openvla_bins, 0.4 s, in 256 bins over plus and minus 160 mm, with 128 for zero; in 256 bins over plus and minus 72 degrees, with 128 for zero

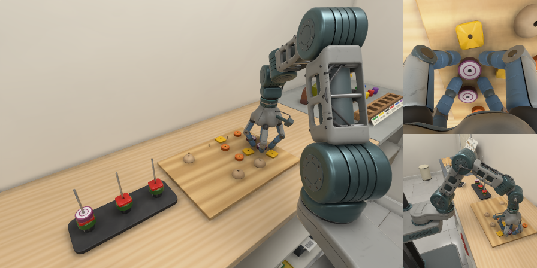R 231 36 868, 0 86 52, -97 -12 21, 46, tips 0 -33 158, 32 0 157, 0 32 158, -33 0 157. Base. Camera 516, -1 -86 -52

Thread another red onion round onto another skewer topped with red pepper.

128 132 131 128 128 128 52 128 136 128 120 128 128 128 124 128 136 128 128 128 128 128
